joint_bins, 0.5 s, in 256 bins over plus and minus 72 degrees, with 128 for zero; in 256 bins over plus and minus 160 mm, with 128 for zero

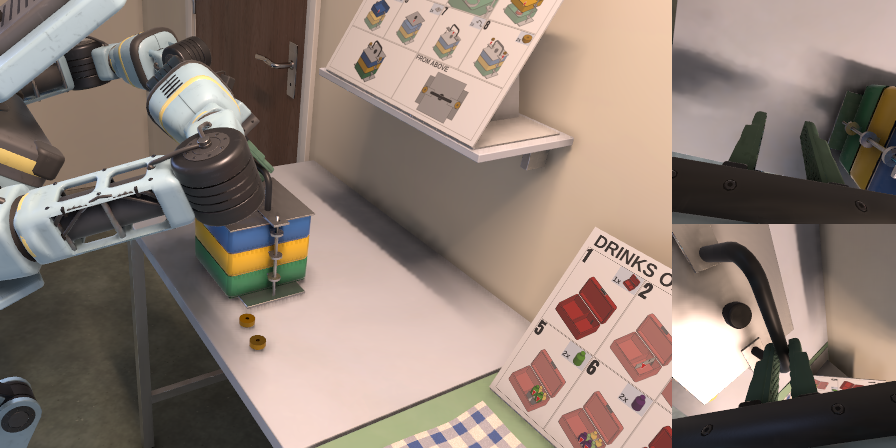R joints 144 32 -90 116 68 -102 -5, 550 -155 229, 64 -26 -72, 74 -2 67, 12. L joints 128 26 -78 96 -95 101 70, 555 104 157, 20 1 -98, 3 -100 0, 36. Torso joints 316. Base. Camera 46 -1097 711, 51 72 -48, 84 -54 9

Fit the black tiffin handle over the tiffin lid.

127 129 128 129 127 128 129 0 128 128 128 128 128 128 128 84 128 128 128 128
